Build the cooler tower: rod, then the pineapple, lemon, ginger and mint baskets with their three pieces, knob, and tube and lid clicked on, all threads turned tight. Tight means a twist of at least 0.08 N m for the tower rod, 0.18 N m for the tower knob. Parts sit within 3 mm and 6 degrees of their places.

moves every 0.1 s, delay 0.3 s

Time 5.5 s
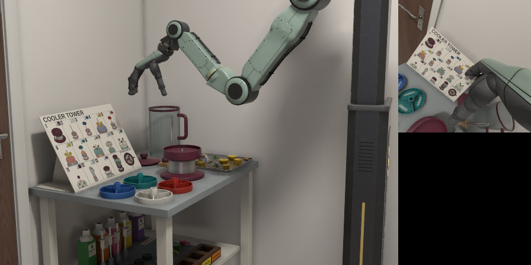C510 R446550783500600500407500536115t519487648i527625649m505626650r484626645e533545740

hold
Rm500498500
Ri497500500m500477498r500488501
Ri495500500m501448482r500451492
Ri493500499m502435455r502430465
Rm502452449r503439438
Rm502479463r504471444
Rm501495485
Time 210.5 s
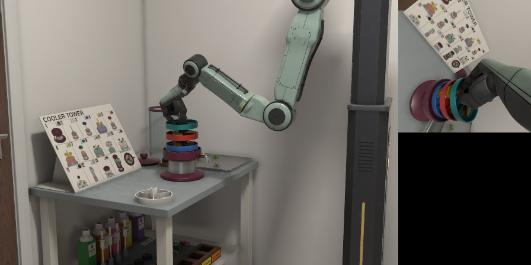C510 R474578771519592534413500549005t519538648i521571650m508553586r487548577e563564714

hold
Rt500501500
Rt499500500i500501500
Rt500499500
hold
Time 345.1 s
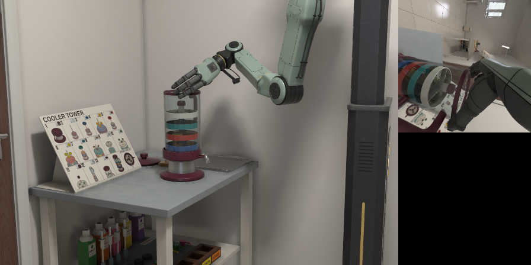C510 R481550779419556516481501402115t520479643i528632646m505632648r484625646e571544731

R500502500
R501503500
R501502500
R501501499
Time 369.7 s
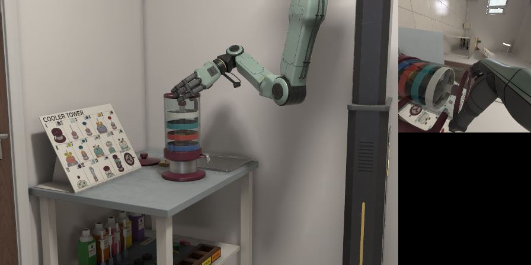C510 R481554779420557519477500403115t517479643i525632645m503632647r484625646e572545729

R491500498t501499500r500501500
R493500498t500500499i500500499m500501499r500502499
R495499498t500500499i500499500m500501499r500502499
R496499499t496499498i499502498m500504497r500504498
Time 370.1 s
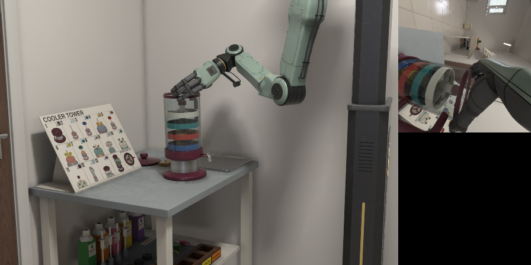C510 R481554779420557519477501403115t516478642i525634645m503633647r484625646e571545729

R496498499t504496496i500507494m501508494r500510494
R498495497t503492494i501511491m501510492r500514491
R499487496t496488490i502511491m501510491r500516488
R499479496t493490491i501506495m501506494
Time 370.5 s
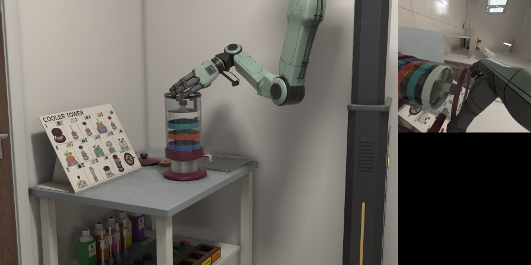C510 R480553779420557519477501403115t520474640i526635643m503635646r484628645e571545729

R499474498t496496495i501502499r500507495
R500472500t501502502
R500473502
R500476501
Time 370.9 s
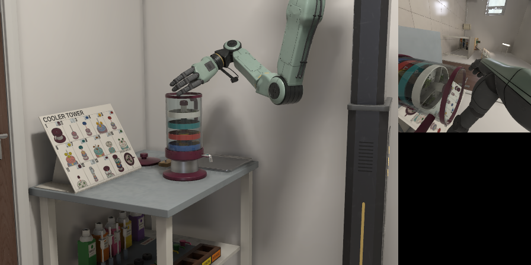C510 R479548778420557518478500402115t518463632i527647634m504646636r484645633e570544731

R500483500
R500490499
R500495499
hold
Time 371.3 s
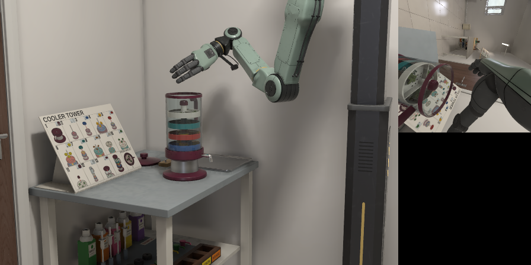C510 R479536779420557518478501402115t519465634i527647634m505647635r484647631e567542735

hold
hold
hold
hold
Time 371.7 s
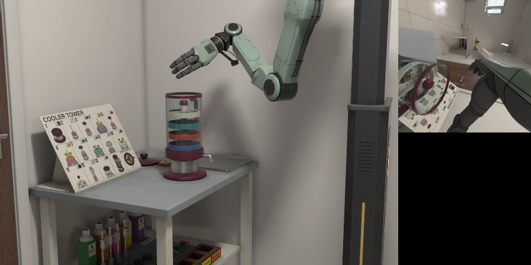C510 R479533778420557518478501402115t519465634i527647634m505647635r484647631e567542737

Rt500501501i499498501m500498501
Rt500505505i497493506m500481505r499487505
Rt502512509i495486511m501432493r499447505
Rt500517510i494482511m502416469r501410475
Rt500517508i495484508m503433452r503419448
Rt500511505
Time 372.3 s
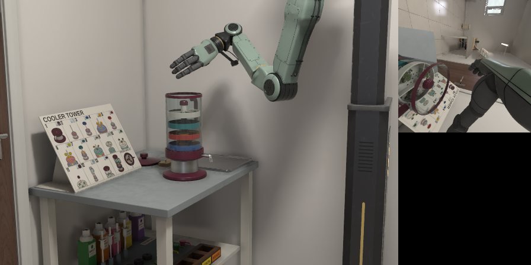C510 R479533778420557518478501402115t519467636i526645636m505642637r484645632e567542737

Rt500505502
Rm500498494r501499492
Rm500499497r501500494
hold
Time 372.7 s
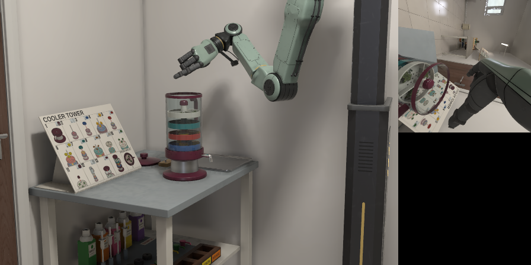C510 R479533778420557518478501402086t519485647i520626648m508555596r486550591e567542737

hold
Rr500500499
hold
hold
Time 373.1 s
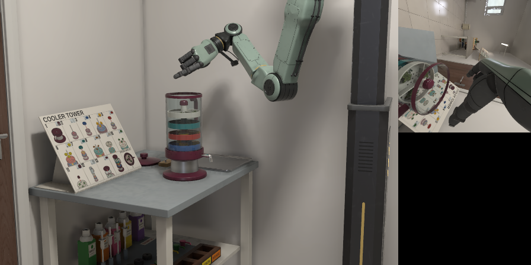C510 R479533778420557518478501402083t519487647i519625648m508553590r487548581e567542737

R492503511500502500500t500502501i500491502
R483507524500503500500t500506501i500488502
R476509534500504501500t500509501i500486501
R472511540500506501500t500511501i500489500
R470512542500507500500t500509501i500490500
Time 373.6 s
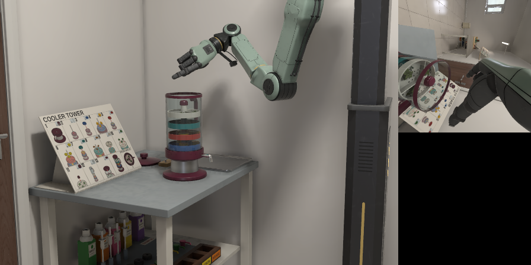C510 R477534782420557520476501403080t519487648i519620649m508553590r487548580e566542738

R470511541500508500500t500506499i500490500
R471511541500509500500t500505498i500489500
R471511541501509500500t500507499i500489500
R470511541501508501500t500510500i500489500
